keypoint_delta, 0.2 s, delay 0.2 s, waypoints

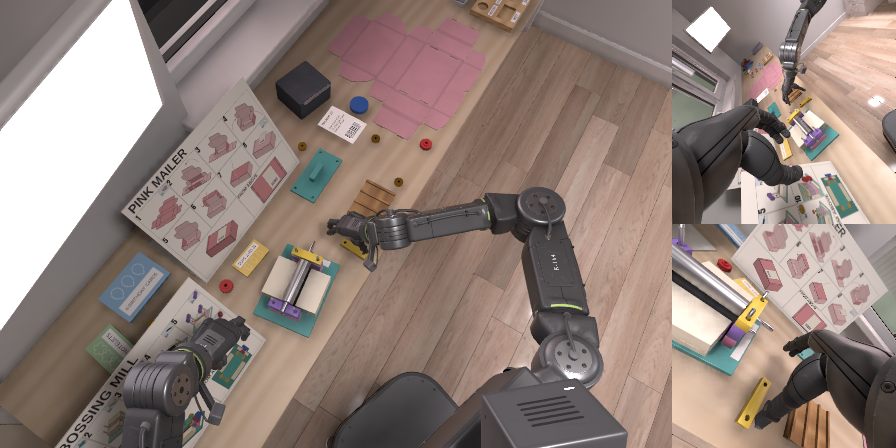R 52 1086 409, 1 100 3, -85 0 53, 81, tips 12 -11 103, 20 89 104, 5 89 105, -8 34 55, -18 33 50. L -164 854 118, 0 100 -1, -49 -1 -87, 40, tips 12 -13 104, 20 -66 105, 6 -66 105, -8 -34 55, -18 -33 50. Base. Camera 1178, 2 92 38, 100 -2 0

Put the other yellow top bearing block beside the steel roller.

R522541510496501492500502498t500500500i500500500m500500500r500500500l500500499 L499500500503500504499500495t500501500i500500500m500500500r500500500l500500500 B500500500
